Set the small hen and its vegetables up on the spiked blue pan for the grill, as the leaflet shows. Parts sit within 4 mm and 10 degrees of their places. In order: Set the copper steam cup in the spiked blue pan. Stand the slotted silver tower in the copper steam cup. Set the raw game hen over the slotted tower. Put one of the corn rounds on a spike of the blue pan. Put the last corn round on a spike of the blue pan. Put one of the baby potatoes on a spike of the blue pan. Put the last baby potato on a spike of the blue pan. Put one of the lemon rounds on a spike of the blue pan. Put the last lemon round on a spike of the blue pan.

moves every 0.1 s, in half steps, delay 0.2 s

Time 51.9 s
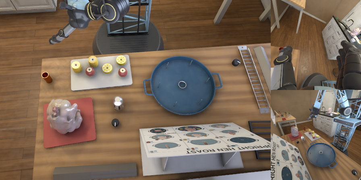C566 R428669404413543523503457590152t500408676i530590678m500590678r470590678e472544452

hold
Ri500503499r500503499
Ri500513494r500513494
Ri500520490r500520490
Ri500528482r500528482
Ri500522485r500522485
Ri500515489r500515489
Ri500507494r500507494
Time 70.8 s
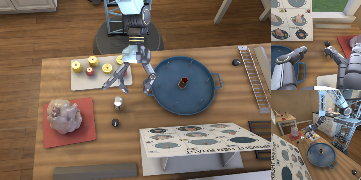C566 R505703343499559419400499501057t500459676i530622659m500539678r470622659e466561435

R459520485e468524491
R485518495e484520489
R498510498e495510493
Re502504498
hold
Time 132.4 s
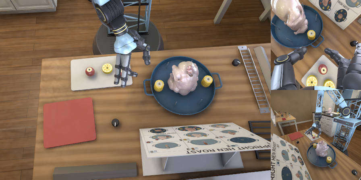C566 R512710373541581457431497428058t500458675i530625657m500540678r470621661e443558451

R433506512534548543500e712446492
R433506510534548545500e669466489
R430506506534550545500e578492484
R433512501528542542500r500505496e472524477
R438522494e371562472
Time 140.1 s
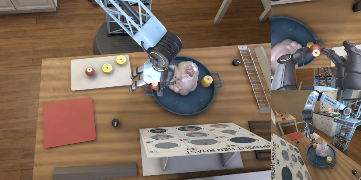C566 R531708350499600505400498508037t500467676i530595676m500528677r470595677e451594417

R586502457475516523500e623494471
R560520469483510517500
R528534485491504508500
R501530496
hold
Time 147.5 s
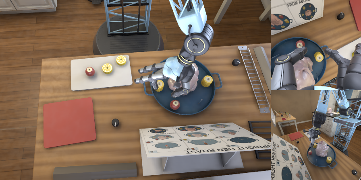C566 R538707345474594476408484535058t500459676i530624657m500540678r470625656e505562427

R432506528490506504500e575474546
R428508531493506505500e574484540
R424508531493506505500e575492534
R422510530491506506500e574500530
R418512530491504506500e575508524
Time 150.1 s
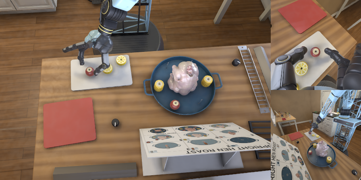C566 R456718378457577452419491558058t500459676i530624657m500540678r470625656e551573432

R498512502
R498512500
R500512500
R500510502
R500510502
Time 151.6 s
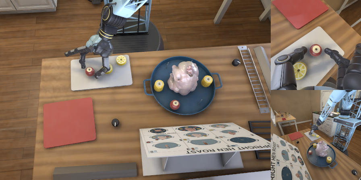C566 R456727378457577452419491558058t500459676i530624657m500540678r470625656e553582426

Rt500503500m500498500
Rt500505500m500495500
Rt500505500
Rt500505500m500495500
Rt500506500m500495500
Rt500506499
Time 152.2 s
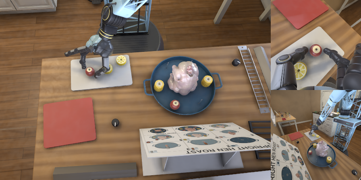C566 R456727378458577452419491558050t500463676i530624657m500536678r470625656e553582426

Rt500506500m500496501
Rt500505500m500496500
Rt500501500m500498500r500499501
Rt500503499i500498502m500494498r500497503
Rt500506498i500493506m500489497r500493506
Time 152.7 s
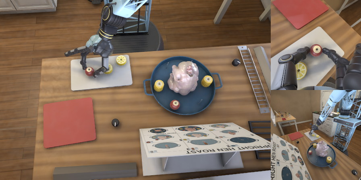C566 R456727378458577452419491558040t500468676i530624657m500532679r470625656e553582426

Rt500507498m500488497r500493506
Rt500509498i500492506m500488497r500492506
Ri500492506m500488497r500492506
Ri500492506r500492506
Ri500492505r500492505
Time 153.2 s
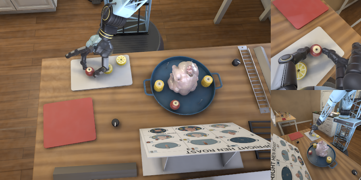C566 R456727378458577452419491558038t500469676i530616664m500530678r470617664e553582426

Ri500492505r500492505
R500494500i500493505r500492505
R500472500i500492505r500492505
R514452502i500495503r500492504
R550450506i500501499
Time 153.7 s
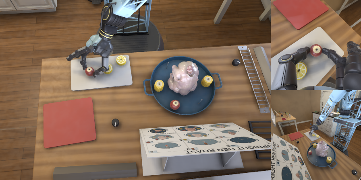C566 R456726378458577452419491558038t500469676i530606672m500530678r470605672e553582426

R587458507i500501499
R609470508500498502500i500499500r500496502e561462583
R611478509e552464580
R605484510i500497501r500497501e547474573
R599486509i500497501e557488573
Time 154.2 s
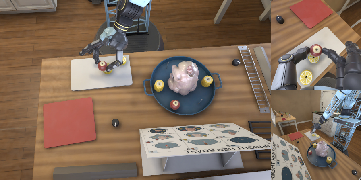C566 R475715380458576451418491557038t500469676i530601674m500530678r470597676e561569443

R597486510500498500500i500496502e568500577
R595484512i500496502e567504582
R592484515e559502581
R590486515500498500500e552502580
R586486518e553508582
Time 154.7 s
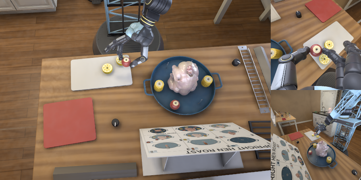C566 R502711383458577451418491557038t500469676i530596676m500530678r470594676e577565464

R585486522500498500500
R584484526500496500500
R584484528
R586486530498496500500
R592486529498496500500
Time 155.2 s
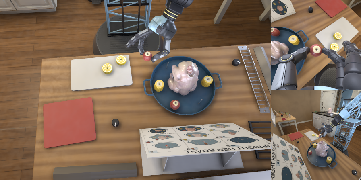C566 R525707389459577450417491555038t500469676i530595676m500530678r470594676e592568488

R599490521500496500500
R607494510
R615498494500498500500e541560574
R615502486500496500500
R608510481
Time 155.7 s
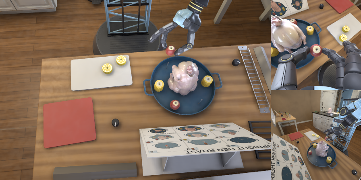C566 R552704395461577449415492552038t500469676i530595676m500530678r470594676e605579515

R600520481
R567530486
R527538493
R502528498
hold
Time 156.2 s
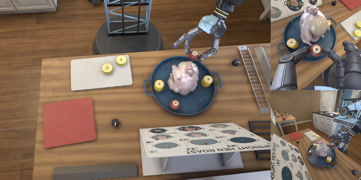C566 R577709391461576448415491551038t500469676i530595676m500530678r470594676e614596525

hold
hold
hold
hold
R500500502
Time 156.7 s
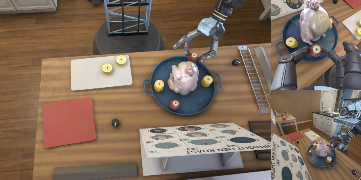C566 R576712391462576448414491551038t500469676i530595676m500530678r470594676e615598523

R505502503
R507502507
R507506505
R502508502
R500510500
R498512500
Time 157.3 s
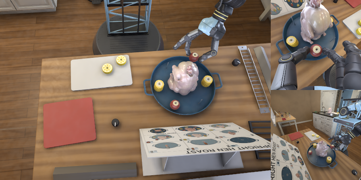C566 R578713392462576448414492551038t500469676i530595676m500530678r470594676e615599525

R498512500
R500510500
R500510500
R498508500
hold
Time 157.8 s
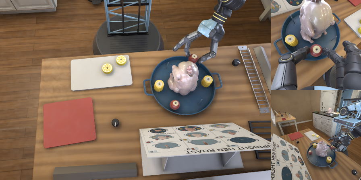C566 R578716391462576448414492551038t500469676i530595676m500530678r470594676e616600524

hold
hold
R500520500
R500538500
R500546500
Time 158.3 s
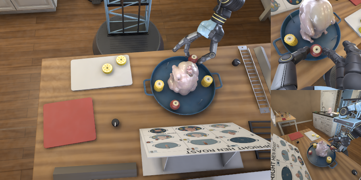C566 R578717391462576448414492551038t500469676i530595676m500530678r470594676e616601523

R500540500
R498532502
R500520500
R500510500
hold
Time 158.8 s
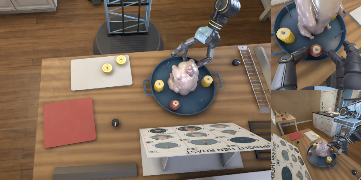C566 R578728392461576448414491551038t500469676i530595676m500530678r470594676e618608520

hold
R500500500
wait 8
Rt500504499m500494499
Rt500499500m500500501
Rm500501500
Rt500499500
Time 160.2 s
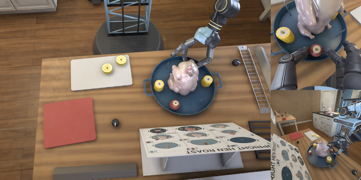C566 R578728392462576448414492551038t500469676i530595676m500530678r470594676e618608520

Rt500499500m500501499
Rt500498500
Rt500493500i500504498m500505500r500504498
Rt500493500i500516491m500506500r500515492
Ri500519489m500504500r500517491
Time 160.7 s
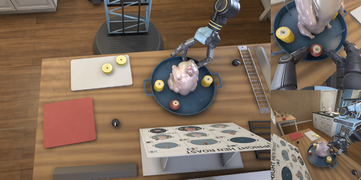C566 R578728392462576448414492551042t500467676i530595676m500533678r470594676e619608520

Ri500518488r500520487
Rt500499500i500515489r500517488
Ri500511491
Rr500507494
Ri500504497r500503497
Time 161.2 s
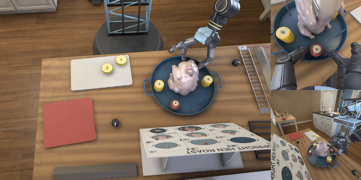C566 R578728392462576448414492551053t500461676i530615665m500537678r470614665e618608520

Rr500502498
hold
hold
R500484500t500496500m500504500
R500462500t500495500m500505500
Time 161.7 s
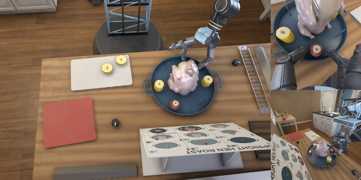C566 R578728392462576448414492551053t500461676i530625657m500537678r470624657e618608520

R492432499502498500500t500495500
R484404499506496497500
R465400500511492496500e447384487
R447410499517488493500e438384472
R429434498521488492500e438396458
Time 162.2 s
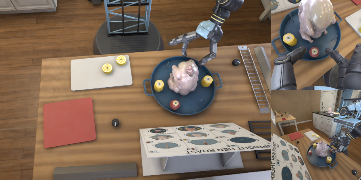C566 R576715391463578449413491549062t500456676i530625657m500542678r470624657e614596522

R409468502521488492500e441414439
R395496506519488493500e443430427
R394516506517488495500e447446418
R398524508517488495500e454462412
R400530507517490495500e463480413
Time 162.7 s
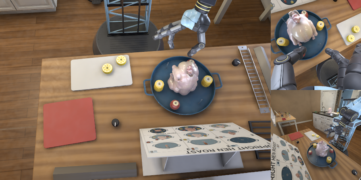C566 R556701392474588460408490537063t500456676i530625657m500542678r470624657e597570508

R400534509515492495500e475500413
R404534508515490495500e492522418
R408532506515490495500e509542421
R411530503515490493500e504548416
R409528503515490493500e478530406
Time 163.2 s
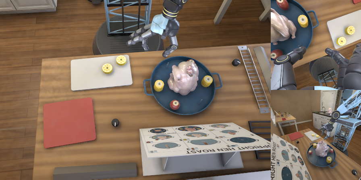C566 R530710394482594471404490527063t500456676i530625657m500542678r470624657e589566485

R407526504513490496500e455512402
R407524502515490495500e457522402
R411520499519488493500e470548400
R416520496521488492500e465550403
R436524495513492496500e463534425
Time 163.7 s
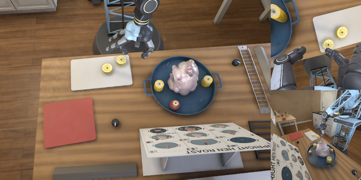C566 R505717395490598482402493516063t500456676i530625657m500542678r470624657e582574460

R463528498e476524453
R486518500
hold
hold
hold
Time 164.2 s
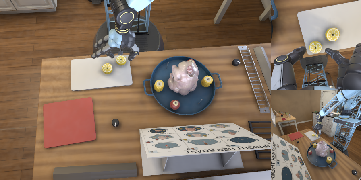C566 R492723395494600492401495509063t500456676i530625657m500542678r470624657e575582443

hold
hold
hold
R500504500
R500510500
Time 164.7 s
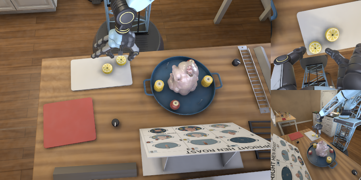C566 R492723395494599492401495510063t500456676i530625657m500542678r470624657e575583443

R500512500
R500512502
R500510502
R500510500
R502512500
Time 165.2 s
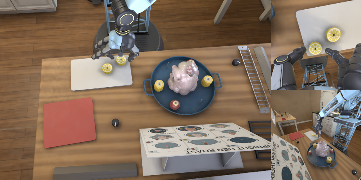C566 R492726395494599492401495510063t500456676i530625657m500542678r470624657e575584442

R502512500
R500510500
R498506500
hold
hold
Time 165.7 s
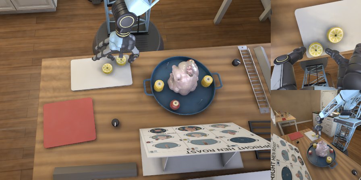C566 R492729395494599492401495510063t500456676i530625657m500542678r470624657e575585440

Rt500502500m500499500
R500500500t500505500m500495500
hold
Rt500505500m500495500
Rt500505500m500495500
Rt500506500m500495500
Rt500506500m500495500
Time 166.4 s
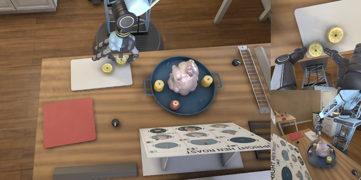C566 R492729395494599492401495510055t500460676i530625657m500538678r470624657e575586440

Rt500506500m500495500
Rt500502499m500496499r500500501
Rt500504498i500497502m500492498r500497503
Rt500507498i500493506m500487497r500493506
Ri500492506r500493506
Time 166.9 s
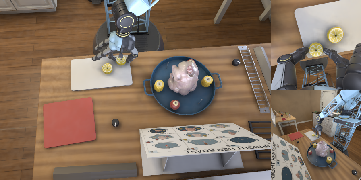C566 R492729395494599492401495510046t500465676i530624657m500534678r470625657e575586440

Rt500508498i500492506m500488497r500492506
Rt500509498i500492506r500492506
Ri500492505r500492506
R500498500i500492505r500492505
R500478500i500492505r500492505e504490511
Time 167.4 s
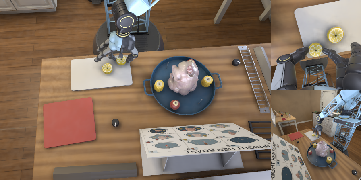C566 R492729395494599492401495510044t500465676i530613666m500532678r470614666e575586440

R504456497i500492505r500492505e506476525
R528448477500494500500i500492505m500488497r500492505e515474538
R557454454500486500500i500492504r500492504e524482543
R579462438502480500500e531494541
R584468433500480500500e530502535
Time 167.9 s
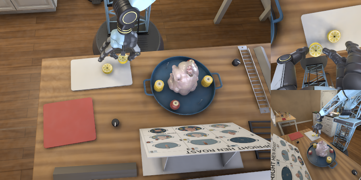C566 R496720392495599491400495506043t500466676i530601674m500532678r470602673e576582445

R583468429500480500500i500497501r500497501e527504528
R581464427500480500500e520504521
R578460426500478498500e513502516
R575456426500476498500e508500511
R572452425498476498500e503498506
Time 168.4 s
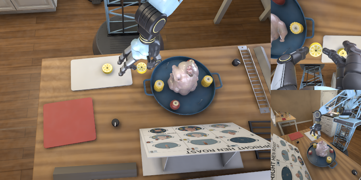C566 R518710373496600491401494488043t500466676i530595676m500532678r470595676e584582454

R570450425498476498500
R573452429500476498500
R575456430500476498500e501508492
R582464433500474500500
R591476438498472500500
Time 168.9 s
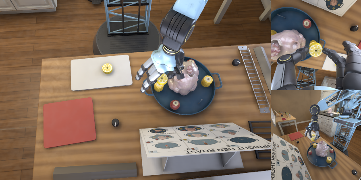C566 R538697353498600491406495466043t500466676i530595676m500532678r470595676e585582455

R599494448498476498500e509520492
R603512464500480498500e517530495
R604536482500482498500e525536502
R601552497500482498500e526534508
R590562505498484498500e526534508
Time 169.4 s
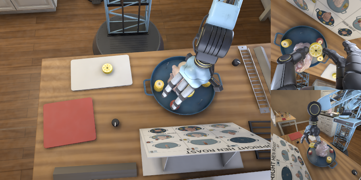C566 R564695340500600491416495446043t500466676i530595676m500532678r470595676e588588453

R576564503498486498500e525538504
R545558502e518534499
R516546501e507522495
R500526502e501510496
R498508500500500498500e500502498
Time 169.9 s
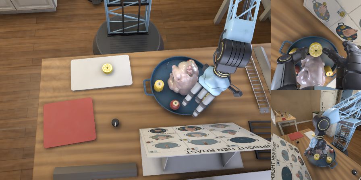C566 R583711340501600490423495437043t500466676i530595676m500532678r470595676e595598453

hold
hold
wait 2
R500502500
R500506500
R500508500
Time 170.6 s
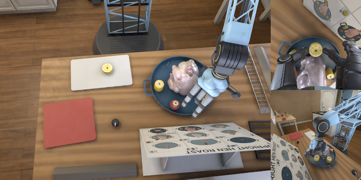C566 R583713340502599490423495437043t500466676i530595676m500532678r470595676e595600453

R498510500
R498512500
R500512500
R500510498
R500510500
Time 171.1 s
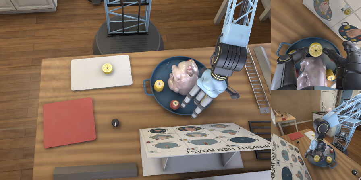C566 R583715340502599490423495437043t500466676i530595676m500532678r470595676e595601452

R500510500
hold
hold
hold
R500518500
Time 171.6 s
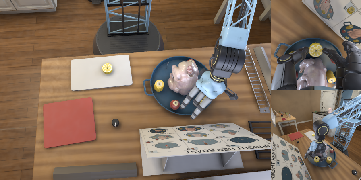C566 R583718340502599490423495437043t500466676i530595676m500532678r470595676e595602451

R500538500e505524493
R500546500e507528493
R500542500e505524491
R500532500
R500522502
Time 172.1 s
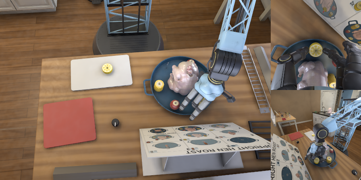C566 R583725340502600490423495437043t500466676i530595676m500532678r470595676e596606450

R500510502
hold
R500504500
hold
R500500500
hold
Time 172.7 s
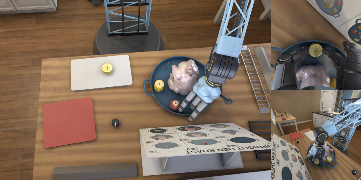C566 R583730340502599490423495437043t500466676i530595676m500532678r470595676e596608449

hold
hold
R500500500
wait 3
Rt500507499
Rt500503500m500495499
Rt500500499m500500501
Rt500499500m500501500
hold
Rt500499500m500500499
Rt500498500m500501500
Rt500494500i500504498m500505500r500504498
Rt500493500i500515492m500507500r500515492
Rt500495500i500520489m500505500r500520488
Ri500520488m500502500r500519488
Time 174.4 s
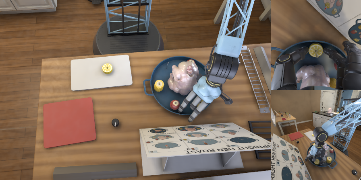C566 R583729340502599490423495437050t500462676i530595676m500536678r470596676e596608449

Ri500516489r500520486
Ri500510492r500515489
Ri500506495r500508494
Ri500503497
Ri500503497
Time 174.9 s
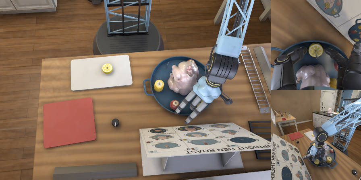C566 R583729340502599490423495437059t500458676i530621660m500540678r470622659e596608449

R498486500t500497500m500502500
R498466500i500504496
R494438501t500498500
R486414502e491452520
R466404506494500499500e491438532
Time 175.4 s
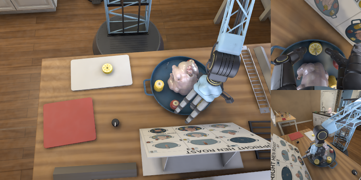C566 R582725340502599490423495437062t500456676i530621660m500541678r470625657e595606449

R445408510485500496500e484420539
R429414512481502495500e475412541
R421418512479502496500e470414540
R419424514479502496500e464416539
R416428519479502496500e458416538
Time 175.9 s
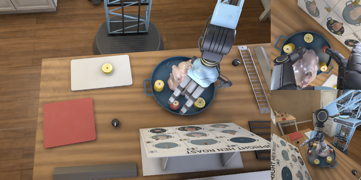C566 R570701342505598478422490438063t500456676i530622660m500542678r470625657e591588458

R407444526479506494500e451420533
R400462530481512493500e446424526
R397488536482520491500e446438515
R400514542486528490500
R407536549490530490500
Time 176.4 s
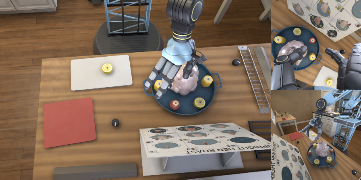C566 R545686348509591459417484446063t500456676i530622660m500542678r470625657e578565467

R413548548492528489500e470488479
R413554548492528489500e491510471
R413556549492528489500e506526464
R413552550495528493500
R412548546501528496500
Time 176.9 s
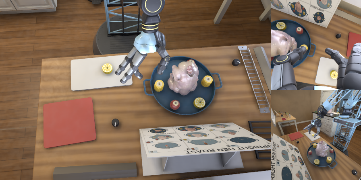C566 R521697360506586449405490471063t500456676i530622660m500542678r470625657e569559463

R410546546508528497500
R411546546510528498500
R411544546510528498500
R411542546510528498500
R412542546510528498500e477530447
